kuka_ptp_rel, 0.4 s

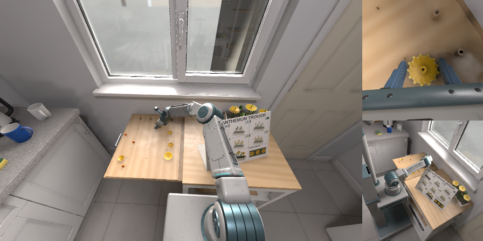R joints -3 77 43 65 -38 26 -26, 696 371 -3, 22 47 -85, 91 -41 1, 60. Torso joints 536. Base. Head 3 46. Camera 4 154 769, 70 3 -72, 5 -100 0

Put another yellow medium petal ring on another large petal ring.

PTP_REL {A1 4.59, A2 -7.61, A3 0.14, A4 7.18, A5 1.76, A6 0.50, A7 2.83}
GRIP(50.4)
